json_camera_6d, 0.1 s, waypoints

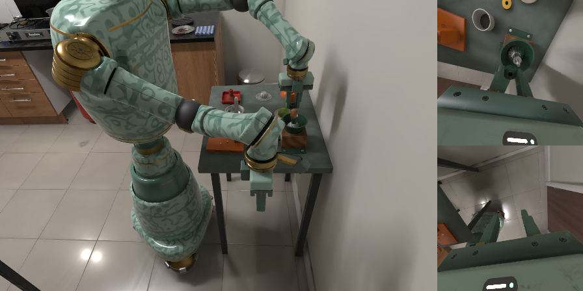R 103 127 675, 9 75 66, -11 66 -74, 46. L 273 -151 1016, 7 73 68, 100 -3 -7, 25. Base. Camera 1546, -8 -74 -67
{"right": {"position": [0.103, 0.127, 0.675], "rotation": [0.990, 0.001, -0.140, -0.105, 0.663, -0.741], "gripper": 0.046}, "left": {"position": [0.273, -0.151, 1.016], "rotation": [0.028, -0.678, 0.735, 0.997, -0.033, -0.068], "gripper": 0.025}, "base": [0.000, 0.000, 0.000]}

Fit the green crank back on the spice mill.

{"right": {"position": [0.103, 0.127, 0.675], "rotation": [0.992, 0.001, -0.130, -0.098, 0.664, -0.742], "gripper": 0.046}, "left": {"position": [0.290, -0.156, 1.024], "rotation": [-0.114, -0.663, 0.740, 0.991, -0.133, 0.034], "gripper": 0.000}, "base": [0.000, 0.000, 0.000]}
